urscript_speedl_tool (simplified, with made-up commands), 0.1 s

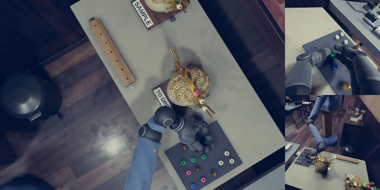R 250 1480 -52, 70 62 -37, -22 -30 -93, 10, tips 0 -17 175, 15 13 176, -15 18 178. Base. Camera 1520, -1 100 9, 100 1 0

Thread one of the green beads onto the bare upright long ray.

speedl(in_tool([0.139, 0.025, -0.184, 0.15, 0.03, -0.25]), a=5)
rq_move(255)
set_thumb([0.000, 0.000, 0.000])
set_index([0.000, 0.000, 0.000])
set_middle([0.000, 0.000, 0.000])
set_base([0.000, 0.000, 0.00])
